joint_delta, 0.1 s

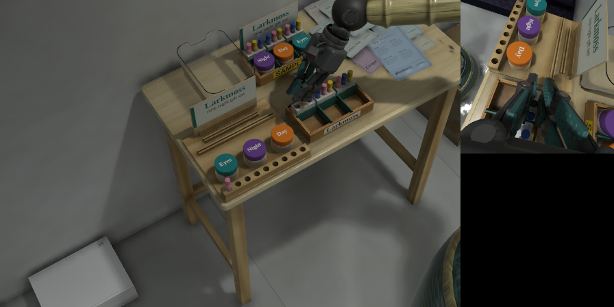R joints 99 33 78 96 -59 -56 -46, 755 63 102, -10 56 -82, 99 17 0, 12. Torso joints 441. Camera -190 521 1324, 56 -16 -81, -35 -93 -6

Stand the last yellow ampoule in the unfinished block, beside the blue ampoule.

R500500500501500501501510
